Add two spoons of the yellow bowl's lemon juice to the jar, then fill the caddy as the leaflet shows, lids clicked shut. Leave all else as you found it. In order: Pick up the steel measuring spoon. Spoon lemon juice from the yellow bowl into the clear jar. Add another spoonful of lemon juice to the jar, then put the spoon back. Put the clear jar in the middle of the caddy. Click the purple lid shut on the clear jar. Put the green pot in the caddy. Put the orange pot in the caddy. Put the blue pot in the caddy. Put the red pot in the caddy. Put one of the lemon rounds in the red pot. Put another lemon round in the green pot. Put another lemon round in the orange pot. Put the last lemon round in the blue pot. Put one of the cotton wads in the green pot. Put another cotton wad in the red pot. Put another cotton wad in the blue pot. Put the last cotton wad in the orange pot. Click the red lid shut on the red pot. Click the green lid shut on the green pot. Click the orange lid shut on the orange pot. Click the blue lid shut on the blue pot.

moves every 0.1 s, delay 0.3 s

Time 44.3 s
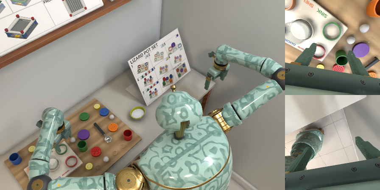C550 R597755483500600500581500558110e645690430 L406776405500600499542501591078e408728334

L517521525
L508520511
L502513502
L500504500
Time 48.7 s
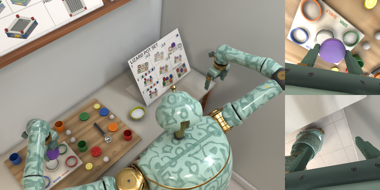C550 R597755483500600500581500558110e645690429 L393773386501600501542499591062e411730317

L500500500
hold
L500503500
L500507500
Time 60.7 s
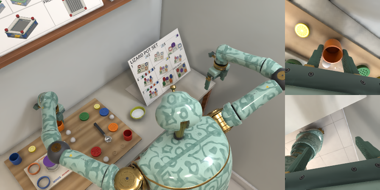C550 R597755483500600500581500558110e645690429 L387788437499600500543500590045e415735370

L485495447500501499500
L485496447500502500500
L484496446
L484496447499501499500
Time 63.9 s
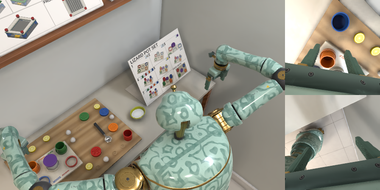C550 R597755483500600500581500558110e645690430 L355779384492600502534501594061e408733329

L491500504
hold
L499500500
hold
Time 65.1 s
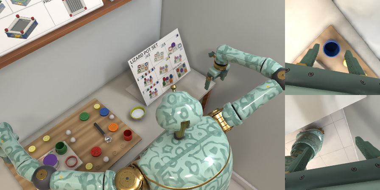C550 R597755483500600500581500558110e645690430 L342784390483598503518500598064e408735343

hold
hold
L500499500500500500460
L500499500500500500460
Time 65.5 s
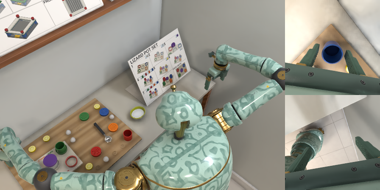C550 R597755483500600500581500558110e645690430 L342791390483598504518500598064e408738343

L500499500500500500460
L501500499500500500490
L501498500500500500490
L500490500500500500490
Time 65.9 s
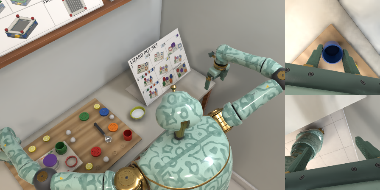C550 R597755483500600500581500558110e645690430 L342791390483598503518500598045e408738343

L501479499
L505465496500498500500
L512457491500496500500e499480483
L525466481500492500500
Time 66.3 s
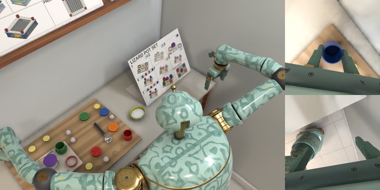C550 R597755483500600500581500558110e645690430 L342790390483598503518500598045e408737343

L538482472500488499500
L545493467500485498500
L546497466500485498500
L546498467499485498500
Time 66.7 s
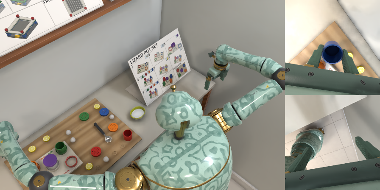C550 R597755483500600500581500558110e645690430 L348775386481598503512500599045e408731333

L547500467499485498500
L545504468500485499500
L541510470500486499500
L528516480499491498500
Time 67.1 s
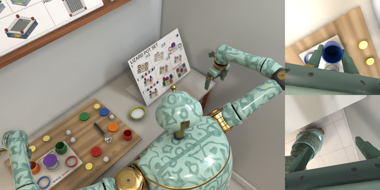C550 R597755483500600500581500558110e645690429 L367772373482598499490499599045e412731311

L513519491499496498500
L504513497
hold
hold
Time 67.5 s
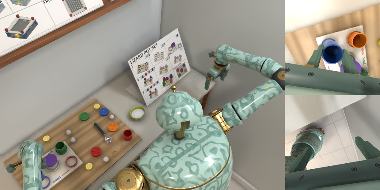C550 R597755483500600500581500558110e645690429 L383776361482598496472499596045e419734297

hold
L500505500
L500511500
L501514500
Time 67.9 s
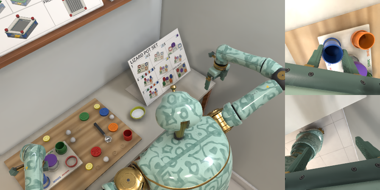C550 R597755483500600500581500558110e645690429 L384780360484599495471500596045e419734296

L501515499
L501514500
L500510500501500500511
L500505500
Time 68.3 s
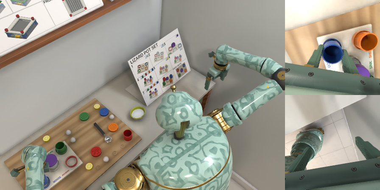C550 R597755483500600500581500558110e645690429 L384783360484599495471500596045e419734296

hold
hold
L500498500
L500490499
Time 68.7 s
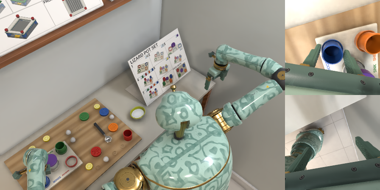C550 R597755483500600500581500558110e645690429 L384788360484599496471499596056e420735295

L501480500
L506467503
L512459507499502500500
L526470517499506499500
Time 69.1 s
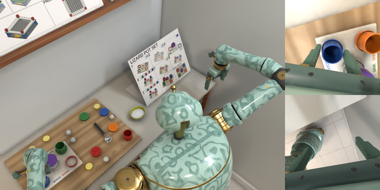C550 R597755483500600500581500558110e645690429 L384786360483599496471499596056e420735295

L539488526499509498503
L545498530499510497500
L546503530500510497500
L547505530500510497500e489493525
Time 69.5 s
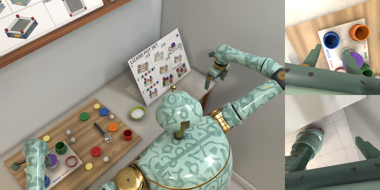C550 R597755483500600500581500558110e645690429 L390773364484599496475500597056e418733298

L548505530500511497500e488491528
L547504530500511497500
L546504531500511496500
L547504531500511496500
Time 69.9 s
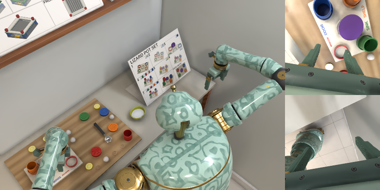C550 R597755483500600500581500558110e645690430 L409773377486599498489501599059e414732307

L548505530500510497503
L548505530500510497500
L547505531500511496500
L547504531500511496500
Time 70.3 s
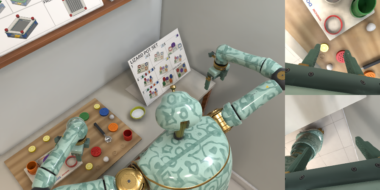C550 R597755483500600500581500558110e645690429 L429775390490599499506501600059e409728324

L547504530500510497500e507500555
L547504530500510497500
L547505531501511497503
L546505530501511497500
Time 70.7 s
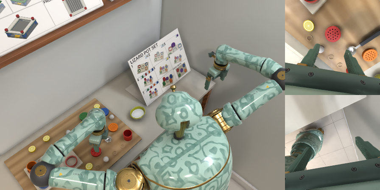C550 R597755483500600500581500558110e645690429 L449777404494600500521502598062e409725347

L544504528500510497500e521506547
L535503522500507497500
L524502515501505498500
L512501508
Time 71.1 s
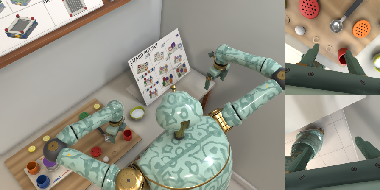C550 R597755483500600500581500558110e645690430 L469779417497600500536501593065e415725370

hold
hold
hold
L501505500
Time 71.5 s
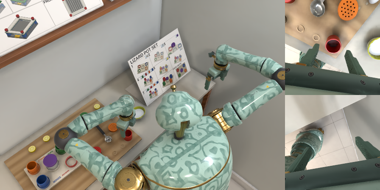C550 R597755483500600500581500558110e645690429 L480780424499600500543500590065e422727381

L501511500
L501519500500501499500
L500524500
L500522500500500500500e500520501
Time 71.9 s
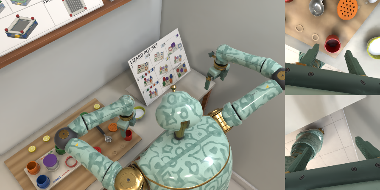C550 R597755483500600500581500558110e645690429 L480781424499600501543500590065e422727381

L500515500e501515501
L501507500
hold
hold
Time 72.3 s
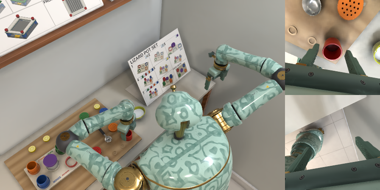C550 R597755483500600500581500558110e645690429 L480790424500600500544500590065e421735382

L500500499500500500460
L500500499500500500460
L500499500500500500460
L500499500500500500490
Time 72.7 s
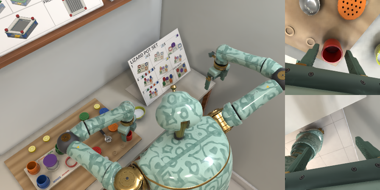C550 R597755483500600500581500558110e645690429 L480792424500600500544500590065e422737382

L500498499500500500490
L498491498500500500490
L493483496
L478480488
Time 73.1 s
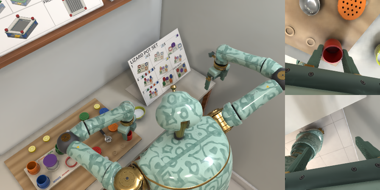C550 R597755483500600500581500558110e645690429 L480792424500600500544500590046e422737382

L463483479500499500500
L455489474e477500452
L451494473499499500500
L451497472
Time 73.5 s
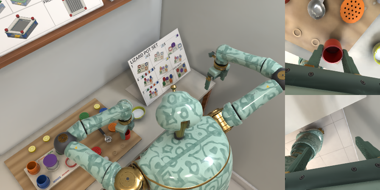C550 R598755483500600500581500558110e645690429 L476786422500600501544500590046e419732377

L451497472499499501500
L451497472
L450497472
L450497472500499500500
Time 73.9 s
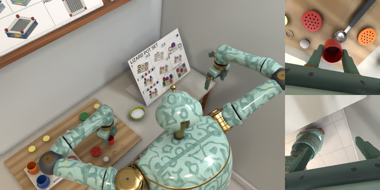C550 R597755483500600500581500558110e645690429 L456782411501600501543499590045e410732354

L451497472
L451497473499499501500
L453497474499499501500
L463497479
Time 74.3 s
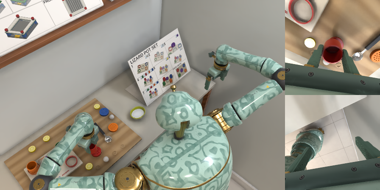C550 R597755483500600500581500558110e645690429 L434781399501600501542499591045e408733331

L475498485
L487499493
hold
hold
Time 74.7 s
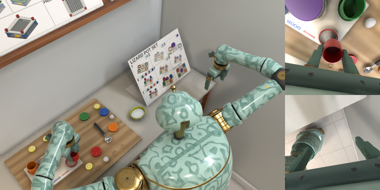C550 R597755483500600500581500558110e645690429 L415780388501600501541499591045e411734316

hold
L501505500
L501511500500499500500
L501515500
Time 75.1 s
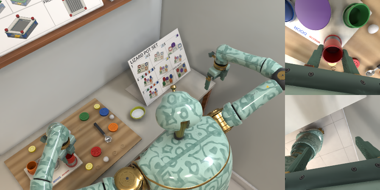C550 R597755483500600500581500558110e645690429 L412780387500600500541500591046e411734315

L500516500
L500513500
L500510500500500500511
hold
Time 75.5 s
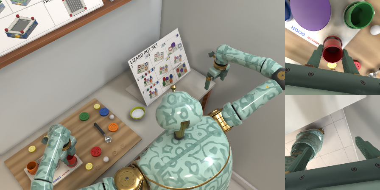C550 R597755483500600500581500558110e645690429 L412784387500600500540500592046e411735315

hold
hold
hold
L500494500
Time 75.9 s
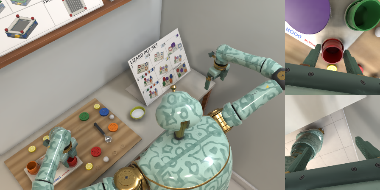C550 R597755483500600500581500558110e645690429 L412789387500600500540500592056e411736315

L502486500
L509477498500502499500
L518474496499503498500
L529486493498505497500
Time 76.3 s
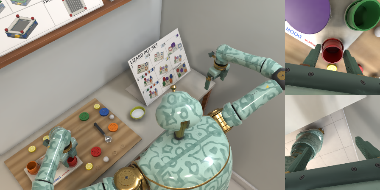C550 R597755483500600500581500558110e645690429 L412788387500600500540500592057e411736315

L538502492498507496497
L540514491498506496500
L535518492498505496500
L524518495498504497500
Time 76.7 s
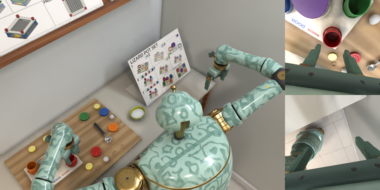C550 R597755483500600500581500558110e645690429 L420779385502600499544500590057e411734315

L511515498499502498500
L504508499
L501502499
hold
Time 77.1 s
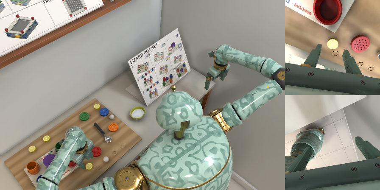C550 R597755483500600500581500558110e645690429 L434786383506600496551500586054e411736315

hold
L500503500
L499508499
L499514499
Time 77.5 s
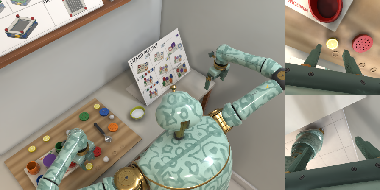C550 R597755483500600500581500558110e645690429 L435788382507600496552500586054e411736315

L500517499
L500515499
L500510499
L500504500
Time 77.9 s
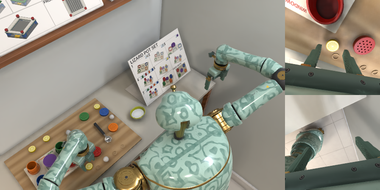C550 R597755483500600500581500558110e645690429 L434791382507600496551500586054e411737315

hold
hold
L500500500500500500478
hold
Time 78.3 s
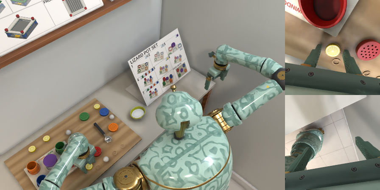C550 R597755483500600500581500558110e645690429 L434796382507600495552500586054e411739315

hold
hold
L501498499
L500492499500500500497
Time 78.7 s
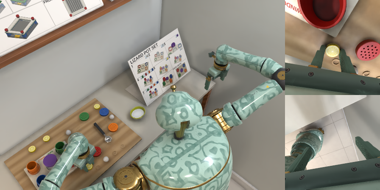C550 R597755483500600500581500558110e645690429 L434796382507600495552500586035e411739315

L500485500
L498473500
L494463501
L482465504500501500500
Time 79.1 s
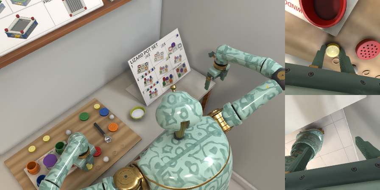C550 R597755483500600500581500558110e645690429 L434795382507600495552500586033e411738315

L470474507500502500500
L461485508500503500500
L460493508499503500500
L469497507
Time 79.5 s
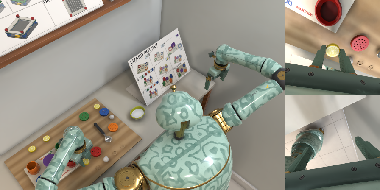C550 R597755483500600500581500558110e645690429 L431782383507600496552500585033e411735315

L480498505500501501500
L490499502
hold
hold
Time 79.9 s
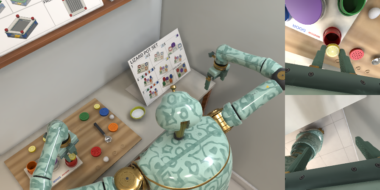C550 R597755483500600500581500558110e645690429 L415777386508600495555500583033e410734318

hold
L500505500
L499509499500501500500
L499511499
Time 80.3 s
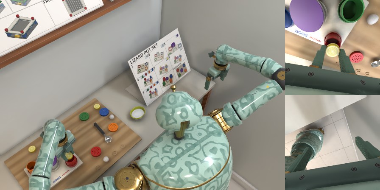C550 R597755483500600500581500558110e645690429 L412777387507600495555500583033e410734318

L499510500500500500513
L500506500
hold
hold
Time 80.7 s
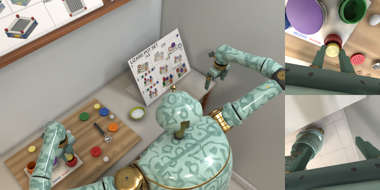C550 R597755483500600500581500558110e645690429 L412781387507600495556500583033e410735318

L500498499
L500490500
L499481501
L492472507
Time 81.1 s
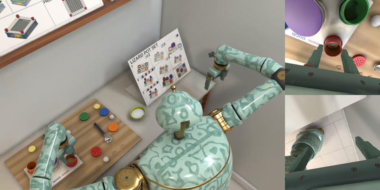C550 R597755483500600500581500558110e645690429 L412782387507600495556500583046e410736318

L483470515501501501503
L473486524501501502500
L465506530501501502500
L461516533501501502500
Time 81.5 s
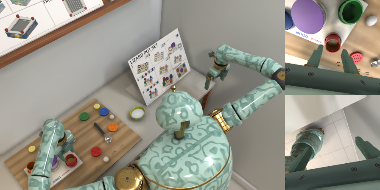C550 R597755483500600500581500558110e645690429 L411775388507600495556500583046e410733320

L461518533502501503503
L461518533502501503500
L461518534502501503500
L461519534502501504500
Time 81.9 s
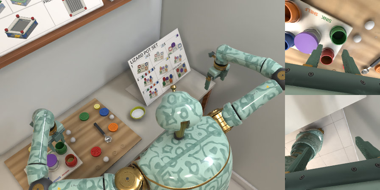C550 R597755483500600500581500558110e645690429 L397774400506600496557500582049e408734333

L464519531502501504500
L474518522502501503500
L484516513
L492509505
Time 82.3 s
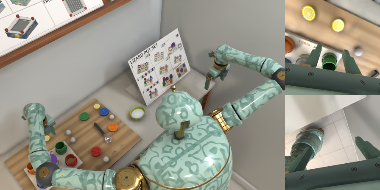C550 R597755483500600500581500558110e645690429 L380782414503600498559500581052e409738351

hold
hold
hold
L500504500
